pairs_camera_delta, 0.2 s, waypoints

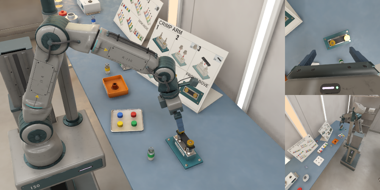R 125 82 1083, 24 73 64, 18 61 -77, 110. Base. Camera 929, 0 -76 -65

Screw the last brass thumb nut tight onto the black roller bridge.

position x=-17 y=-23 z=-20 rotation rx=-1.1 ry=+3.7 rz=-9.7 | base forward=+0 left=+0 turn_left=+0.0
